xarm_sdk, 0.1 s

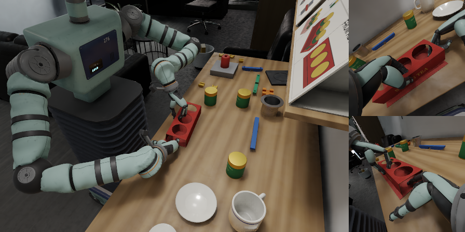R 410 -79 18, -62 58 -54, 75 64 -17, 58, tips 13 -11 103, 13 83 105, 5 36 62. L 396 35 40, -14 -26 -96, -98 -11 17, 0, tips 13 -35 103, 16 -43 103, 4 -43 102. Base. Camera 713 -519 606, -38 65 -66, 88 46 -5
right.set_servo_cartesian([410.3, -78.7, 18.0, -162.3, -55.7, 115.9])
right.set_gripper_position(611)
right.move_thumb(12.6, -10.9, 103.0)
right.move_index(13.2, 82.9, 105.0)
right.move_middle(5.3, 36.4, 62.1)
left.set_servo_cartesian([395.8, 34.7, 39.8, 169.7, -13.8, -81.4])
left.set_gripper_position(0)
left.move_thumb(12.8, -35.0, 102.7)
left.move_index(16.2, -43.5, 103.2)
left.move_middle(4.0, -43.5, 102.0)
base.move(0.0, 0.0, 0.0)

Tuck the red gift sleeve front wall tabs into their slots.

right.set_servo_cartesian([406.8, -80.4, 9.0, -158.2, -54.7, 112.9])
right.set_gripper_position(452)
right.move_index(5.1, 73.0, 105.0)
right.move_middle(5.4, 36.5, 61.9)
left.set_servo_cartesian([396.5, 33.6, 32.3, 170.8, -13.9, -81.6])
left.set_gripper_position(4)
left.move_thumb(19.1, -65.2, 84.6)
left.move_index(16.8, -26.5, 94.2)
left.move_middle(4.3, -30.6, 93.2)
base.move(0.0, -0.1, 0.0)
